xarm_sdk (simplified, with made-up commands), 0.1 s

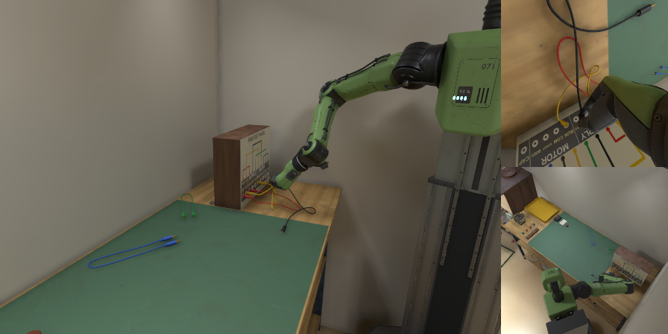R 226 -566 95, -18 -94 -28, 67 9 -74, 0, tips 12 36 125, 16 57 126, 7 44 66, -10 42 58. Base. Camera 1001 255 478, -59 -75 -28, -79 62 1
arm.set_servo_cartesian([226.3, -566.4, 94.6, -110.9, 37.8, 155.8])
arm.set_gripper_position(0)
arm.move_thumb(11.7, 36.0, 124.7)
arm.move_index(15.7, 57.4, 126.3)
arm.move_middle(6.6, 44.2, 66.3)
arm.move_ring(-9.9, 42.3, 58.3)
base.move(0.0, 0.0, 0.0)

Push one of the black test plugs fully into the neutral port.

arm.set_servo_cartesian([234.5, -570.2, 77.5, -113.9, 34.9, 162.0])
arm.move_thumb(15.7, 45.0, 122.7)
arm.move_index(17.7, 48.4, 123.3)
arm.move_middle(6.6, 44.2, 66.4)
